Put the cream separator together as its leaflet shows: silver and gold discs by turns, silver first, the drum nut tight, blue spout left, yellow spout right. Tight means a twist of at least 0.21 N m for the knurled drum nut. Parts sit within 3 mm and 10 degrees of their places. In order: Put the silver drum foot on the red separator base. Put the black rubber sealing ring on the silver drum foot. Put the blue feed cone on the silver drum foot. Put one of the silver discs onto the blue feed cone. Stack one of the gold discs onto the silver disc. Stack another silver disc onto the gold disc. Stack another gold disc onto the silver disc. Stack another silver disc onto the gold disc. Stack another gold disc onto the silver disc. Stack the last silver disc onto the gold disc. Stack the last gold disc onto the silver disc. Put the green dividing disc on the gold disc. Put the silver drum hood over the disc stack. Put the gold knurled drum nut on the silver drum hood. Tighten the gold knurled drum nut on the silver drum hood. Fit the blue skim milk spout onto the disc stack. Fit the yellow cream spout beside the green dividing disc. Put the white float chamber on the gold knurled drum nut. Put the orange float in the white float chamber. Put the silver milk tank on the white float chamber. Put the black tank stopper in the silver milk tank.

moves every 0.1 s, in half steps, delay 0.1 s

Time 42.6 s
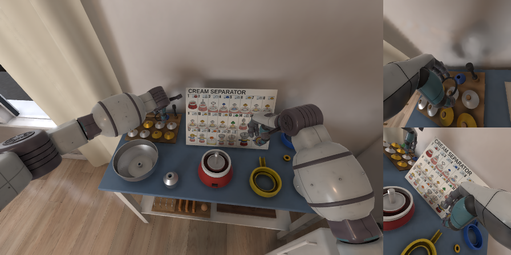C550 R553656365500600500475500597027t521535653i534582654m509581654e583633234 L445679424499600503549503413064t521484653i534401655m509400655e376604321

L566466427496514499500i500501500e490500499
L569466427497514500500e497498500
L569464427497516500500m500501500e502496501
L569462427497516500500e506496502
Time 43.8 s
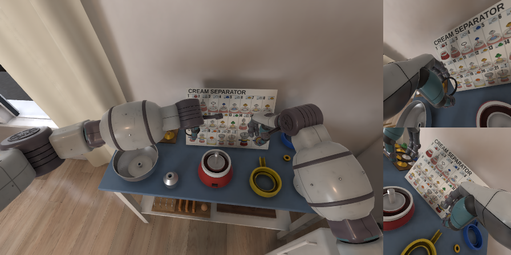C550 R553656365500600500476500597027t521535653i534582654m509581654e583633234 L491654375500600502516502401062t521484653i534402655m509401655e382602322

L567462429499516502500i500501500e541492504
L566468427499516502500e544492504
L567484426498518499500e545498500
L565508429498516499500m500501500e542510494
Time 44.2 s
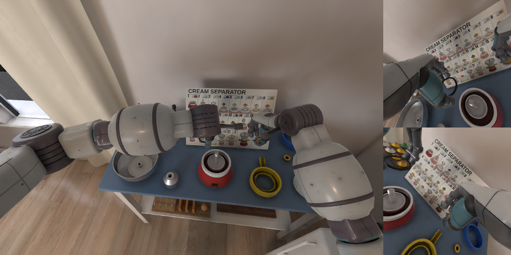C550 R553656365500600500476500597027t521535653i534582654m509581654e583633234 L505648360500600502504502400062t521484653i534402655m509401655e391601323

L547546449499510502500t500499500e535526488
L529580470e523540480
L511594488t500498500i500501500e508544478
L503590497e500538479
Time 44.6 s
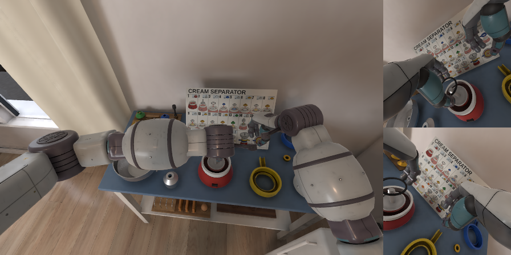C550 R553656365500600500476500597027t521535653i534582654m509581654e583633234 L513662352499600501499501400061t521483653i534402655m509402655e397608319

L498570499e498530485
L500544500e496520489
L500522500e497510495
L500508500
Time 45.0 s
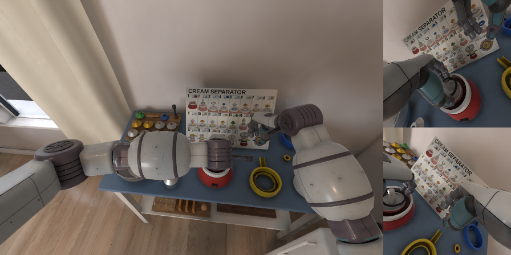C550 R553656365500600500476500597027t521535653i534582654m509581654e583633234 L513673352499600501500501400062t521484653i534402655m509402655e397613317

hold
hold
L500498500501502498500
hold
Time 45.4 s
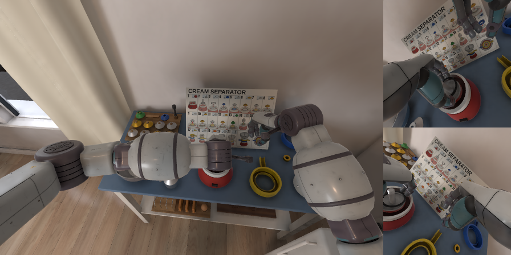C550 R553656365500600500476500597027t521535653i534582654m509581654e583633234 L513673352500600502499502400063t521484653i534401655m509401655e397613317

L500500500500500500500
hold
hold
L497502497
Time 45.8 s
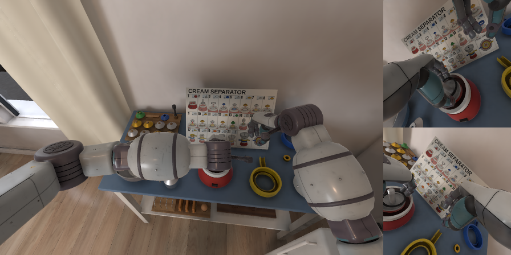C550 R553656365500600500476500597027t521535653i534582654m509581654e583633234 L513673352500600502499502400063t521484653i534401655m509401655e397613317

L493504496
L493508496
L497512497
L500510500
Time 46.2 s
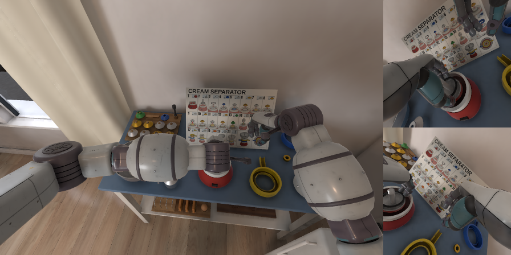C550 R553656365500600500476500597027t521535653i534582654m509581654e583633234 L512675351500600502499502400063t521484653i534401655m509401655e396614316

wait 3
Lt500498500
Lt500499500i500501500
Lt500501500i500499500m500499500
hold
Lt500501500i500499500m500498500
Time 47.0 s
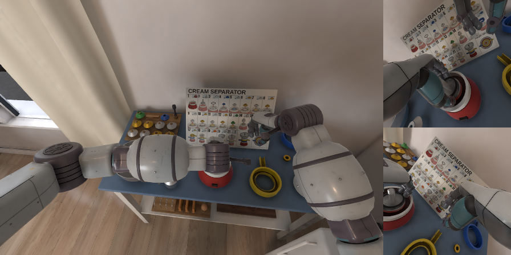C550 R553656365500600500476500597027t521535653i534582654m509581654e583633234 L512675351500600502499502400064t521485653i534401655m509401655e396614316

Lt500501500i500498500
Lt500503500i500497500m500497500
Lt500502500
Lt500501500
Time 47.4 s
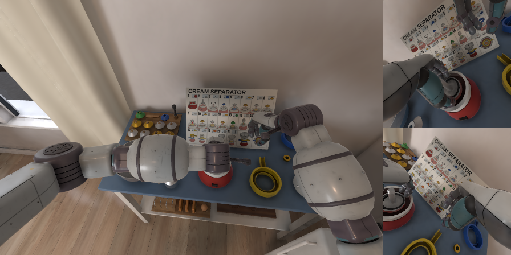C550 R553656365500600500476500597027t521535653i534582654m509581654e583633234 L512675351500600502499502400068t521487653i534398655m509398655e396614316

hold
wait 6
L500490500500502500500
L500482500500508500500
L500486500500518500500
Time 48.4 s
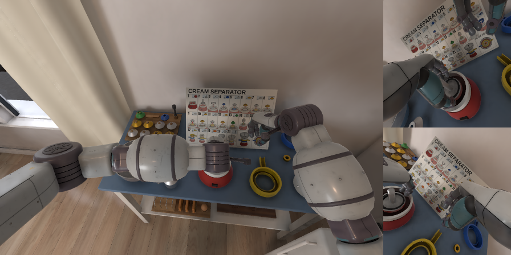C550 R553656365500600500476500597027t521535653i534582654m509581654e583633234 L512673351500600502496502400070t521487653i534398655m509397655e395613317

L498496499500526500500e474482512
L498500499500532500500
L500498500498536499500
L499498502498538499500
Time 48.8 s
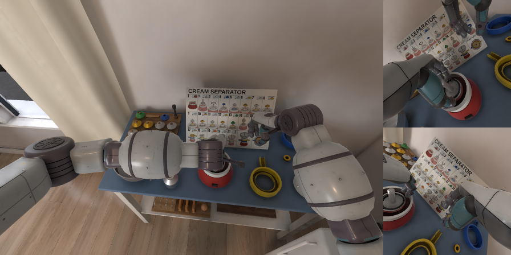C550 R553656365500600500476500597027t521535653i534582654m509581654e583633234 L512673351500600502474502403070t521487653i534398655m509397655e389609319

L500498500498538499500e465478512
L500500500498536499500
L499500502498536499500
L500500500498538499500e471476509
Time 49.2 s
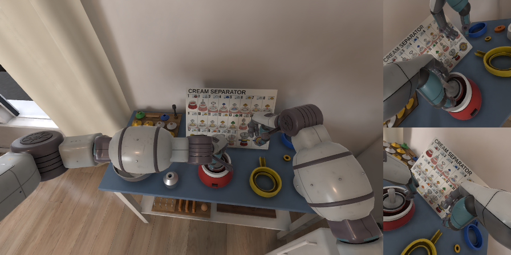C550 R553656365500600500476500597027t521535653i534582654m509581654e583633234 L512672351500600501448501414070t521487653i534398655m509397655e382605321

L499498502501538498500
L500498500500538497500
L500502500498536499500
L500500503498532499500e488468511
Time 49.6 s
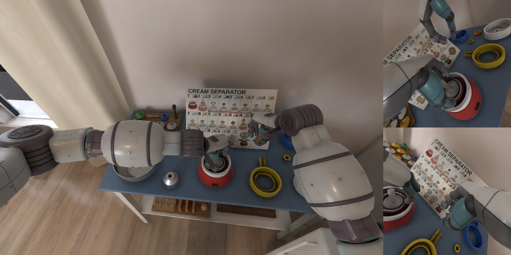C550 R553656365500600500476500597027t521535653i534582654m509581654e583633234 L512672351501600502429502430070t521487653i534398655m509397655e379601322

L499500502498528499500
L500498500498524499500
L500502497497520500500
hold
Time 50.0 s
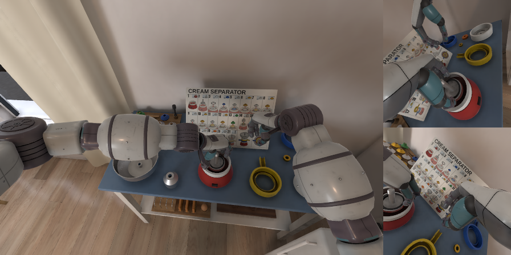C550 R553656365500600500476500597027t521535653i534582654m509581654e583633234 L512673351501600501416502445070t521487653i534398655m509397655e376595324

L500498503
L500500500500500500500
hold
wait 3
L500506500
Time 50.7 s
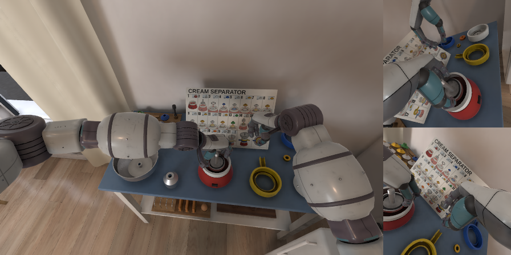C550 R553656365500600500476500597027t521535653i534582654m509581654e583633234 L512672351501600501415502448070t521487653i534398655m509397655e376594325

L500512500
L500516497
L501514498
L500510500
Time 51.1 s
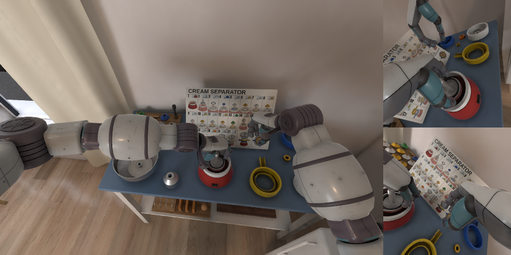C550 R553656365500600500476500597027t521535653i534582654m509581654e583633234 L512675351501600501415502448070t521487653i534398655m509397655e377596324

L500504500
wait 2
Lt500496500i500503500m500504500
Lt500495500i500505500m500505500
Lt500495500i500505500m500505500
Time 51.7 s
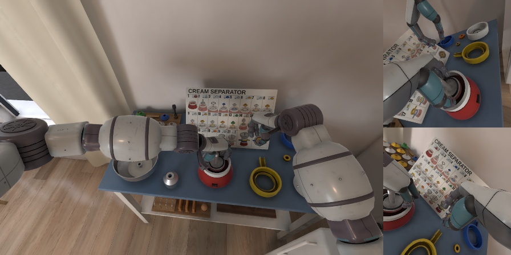C550 R553656365500600500476500597027t521535653i534582654m509581654e583633234 L512676351501600501415502448066t521485653i534399655m509399655e377596324

Lt500496500i500505500m500505500
Lt500496500i500504500m500501500
Lt500501500i500501500
Lt500497500i499502500m500503500
Lt500496499i499503499m500504499
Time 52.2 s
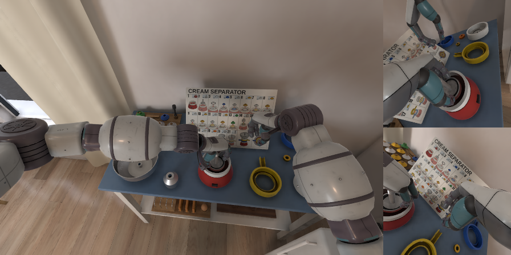C550 R553656365500600500476500597027t521535653i534582654m509581654e583633234 L512676351501600501415502448057t521481653i534405655m509403655e377596324

hold
Lt500499500i500499500m501500500
hold
hold
L500494500t500504500i500496500m500496500
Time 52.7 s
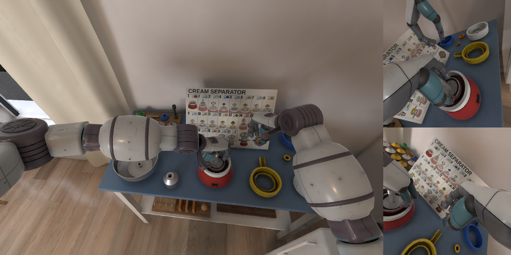C550 R553656365500600500476500597027t521535653i534582654m509581654e583633234 L512676351501600501415502448052t521478653i533406655m509406654e377596324

L500486500t500507500i500493500m500492500
L500484500t500508500i500492500m500492500
L500486500
L500490500
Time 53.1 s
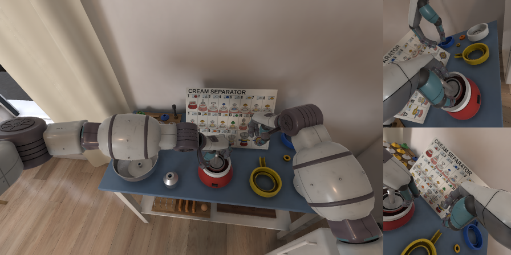C550 R553656365500600500476500597027t521535653i534582654m509581654e583633234 L512673351501600501415502448067t521485653i533398655m510398654e376595324

hold
hold
hold
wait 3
L500486500
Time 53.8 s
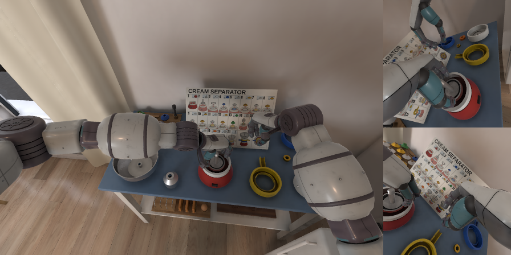C550 R553656365500600500476500597027t521535653i534582654m509581654e583633234 L512672351501600501415502448069t521486653i533397655m510398654e376594325

L500472500
L500464500e498474509
L500468500
L500480500
